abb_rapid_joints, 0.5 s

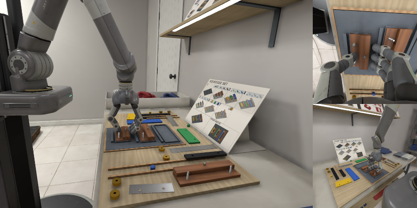R joints 13 20 5 133 -12 31 -18, 437 -57 59, 0 0 -100, 100 9 0, 39, tips 0 -33 175, 30 29 178, 0 29 178, -30 29 178. Torso joints 734. Base. Camera 449 -776 341, 16 96 -23, 99 -16 4
MoveAbsJ [12.7,20.0,4.6,133.4,-12.0,30.9,-17.9], vmax, fine, tool0;
g_MoveTo 38.9;
Set_thumb [0.0,-33.3,175.3];
Set_index [30.3,28.8,177.9];
Set_middle [0.0,29.0,178.0];
Set_ring [-30.3,29.1,178.1];
Set_torso [733.8];
Set_base [0.0,0.0,0.0];

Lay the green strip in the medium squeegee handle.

MoveAbsJ [13.2,15.6,5.1,133.0,-12.5,36.6,-20.3], vmax, fine, tool0;
g_MoveTo 39.4;
Set_thumb [0.0,-32.9,175.3];
Set_index [30.3,30.8,177.9];
Set_middle [0.0,30.0,178.0];
Set_ring [-30.3,30.1,178.1];
